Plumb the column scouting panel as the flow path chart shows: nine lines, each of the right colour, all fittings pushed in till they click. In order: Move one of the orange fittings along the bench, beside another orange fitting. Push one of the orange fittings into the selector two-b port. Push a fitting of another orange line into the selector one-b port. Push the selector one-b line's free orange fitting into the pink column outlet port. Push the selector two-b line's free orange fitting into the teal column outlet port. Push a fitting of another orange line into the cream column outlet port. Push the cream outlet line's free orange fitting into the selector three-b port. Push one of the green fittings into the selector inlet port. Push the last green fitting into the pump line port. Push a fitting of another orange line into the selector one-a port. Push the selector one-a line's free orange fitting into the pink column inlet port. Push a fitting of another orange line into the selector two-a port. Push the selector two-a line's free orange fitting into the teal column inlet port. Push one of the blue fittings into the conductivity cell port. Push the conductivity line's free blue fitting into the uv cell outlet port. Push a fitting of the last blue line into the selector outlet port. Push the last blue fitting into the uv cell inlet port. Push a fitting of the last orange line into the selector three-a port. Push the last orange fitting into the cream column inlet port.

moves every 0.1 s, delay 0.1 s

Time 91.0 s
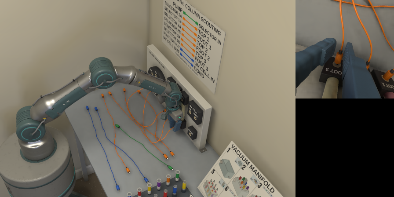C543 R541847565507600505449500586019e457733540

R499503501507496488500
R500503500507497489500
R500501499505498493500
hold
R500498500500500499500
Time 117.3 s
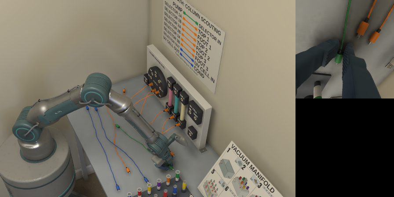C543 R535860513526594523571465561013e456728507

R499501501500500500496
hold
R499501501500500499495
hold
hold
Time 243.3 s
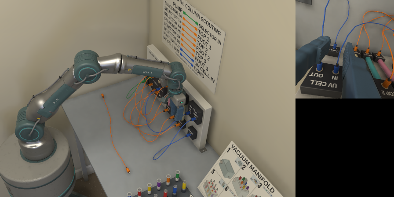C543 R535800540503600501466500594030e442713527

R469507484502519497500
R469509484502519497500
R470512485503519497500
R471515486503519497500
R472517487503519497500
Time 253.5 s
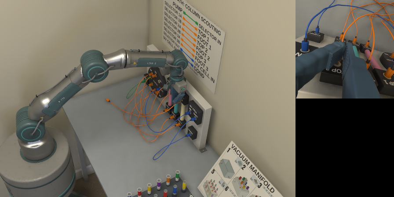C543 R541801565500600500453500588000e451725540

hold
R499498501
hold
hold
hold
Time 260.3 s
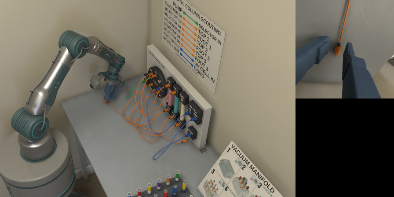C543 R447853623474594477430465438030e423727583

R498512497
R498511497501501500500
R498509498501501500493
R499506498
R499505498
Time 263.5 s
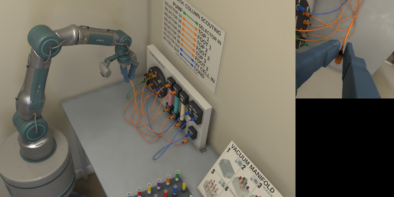C543 R484787593510599506420511441011e403693537

R522459484503502494500
R520460485503502494500
R519461486503502494500
R518461487503502495500
R518463487503502495500
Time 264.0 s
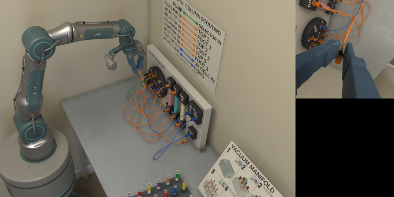C543 R495766585520597511420523445011e400691532

R516464487503502495500
R514465488503502495500
R513466489502502495500
R513468489502502496500
R512469489503503497500
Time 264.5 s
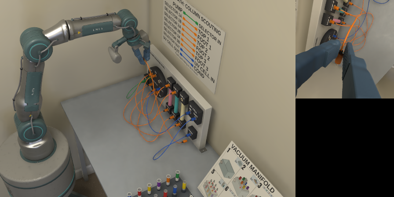C543 R504748579529595515420532449011e400691529

R510470489503503497500
R508471490502502497500
R508471490502502497500
R507472490502503498500
R507472489502503498500
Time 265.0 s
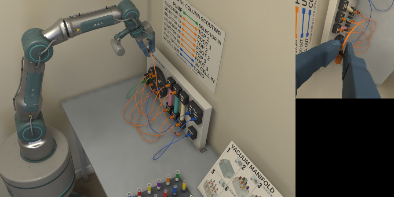C543 R509732574534592518420538454011e402691528

R505472489502503497500
R504473489503503497500
R503473489503503498500
R503473488503503499500
R502474487502504499500
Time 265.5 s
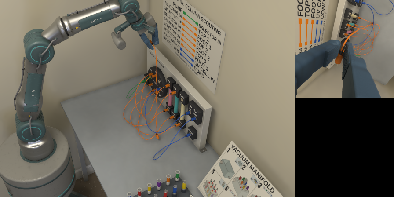C543 R512719568538590520419543460011e403691527

R500475485502505499500
R496477484503505499500
R494478482503505500500
R491481480503507501500
R489486478504509502500
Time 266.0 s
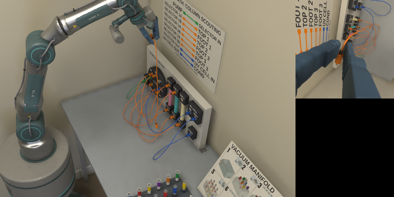C543 R512706559540589522416545471011e404691524

R485491477505512503500
R483495477505513504500
R488498486503509503500
R495499495
hold
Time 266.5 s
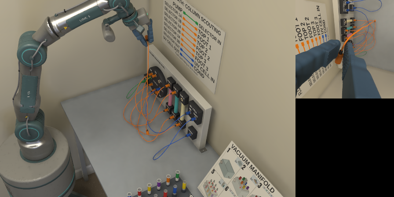C543 R506703549540589521410542490011e398690521

R499500501500500500500
hold
R497498500
hold
hold
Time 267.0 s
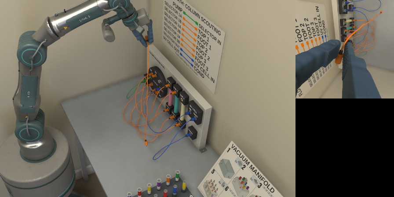C543 R506703549540589521410542490011e398690521

hold
hold
hold
hold
hold
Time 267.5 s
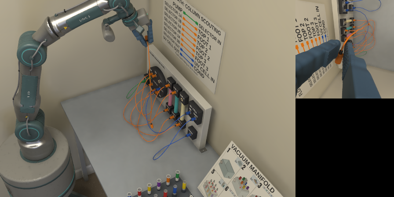C543 R506703549539589521410542490011e398690521

hold
hold
hold
hold
hold
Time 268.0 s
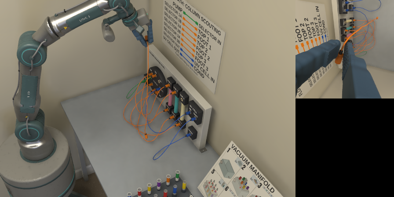C543 R506703549539589521410542490011e398690521

hold
hold
hold
hold
hold
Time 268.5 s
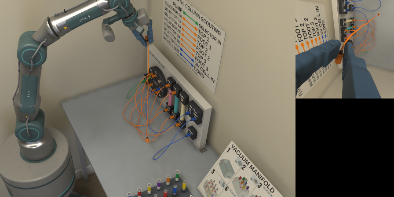C543 R506703549540589521410542490011e398690521

hold
hold
hold
hold
hold
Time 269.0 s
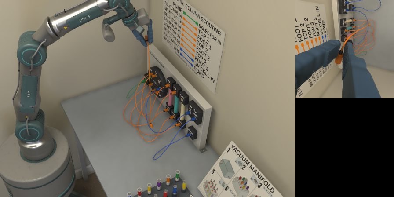C543 R506703549539589521410542490011e398690521

hold
hold
hold
hold
hold
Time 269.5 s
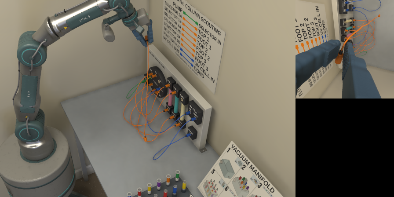C543 R506703549539589521410542490011e398690521

hold
hold
hold
hold
hold
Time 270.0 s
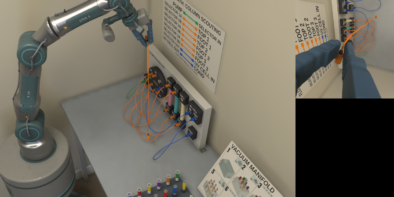C543 R506703549539589521410542490011e398690521

hold
hold
hold
hold
hold
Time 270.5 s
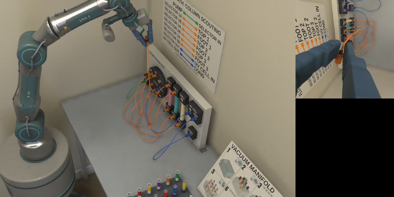C543 R506703549539589521410542490011e398690521

hold
hold
hold
hold
hold
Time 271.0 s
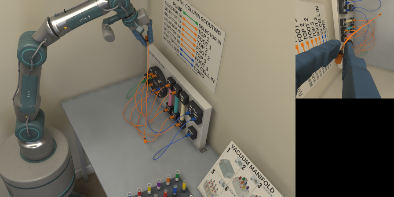C543 R506703549540589521410542490011e398690521

hold
hold
hold
hold
hold
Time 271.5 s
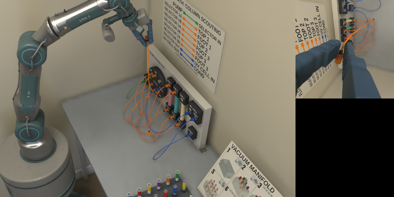C543 R506703549539589521410542490011e398690521

hold
hold
hold
hold
hold
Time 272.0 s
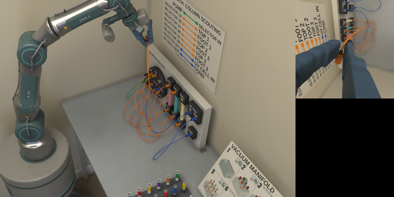C543 R506703549539589521410542490011e398690521

hold
hold
hold
hold
hold
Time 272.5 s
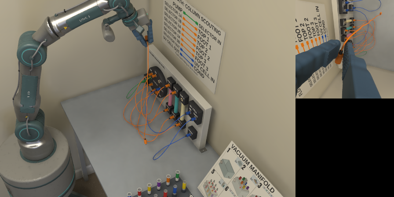C543 R506703549540589521410542490011e398690521

hold
hold
hold
hold
hold
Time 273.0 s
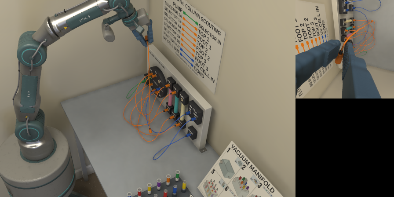C543 R506703549539589521410542490011e398690521

hold
hold
hold
hold
hold
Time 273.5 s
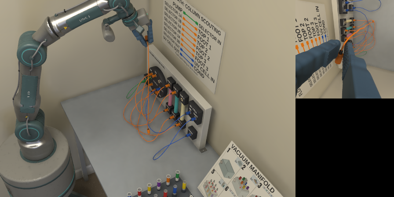C543 R506703549540589521410542490011e398690521

hold
hold
hold
hold
R497499498501501500500
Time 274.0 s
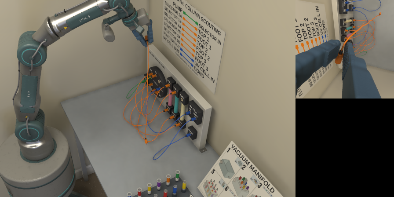C543 R506703549540589521410542490011e398690521

R489503492503507501500
R480509484506514503500
R474514481506516504500
R474519481505515506500
R476525485504514507500
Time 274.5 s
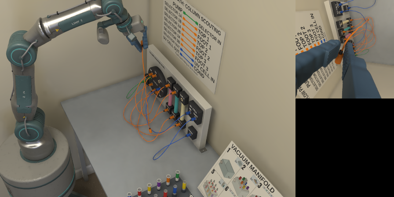C543 R499707544540589521408539508011e388688519

R478529488503514508500
R477531490502513509500
R477533492501513509500
R478536495500513510500
R478537498499513510500
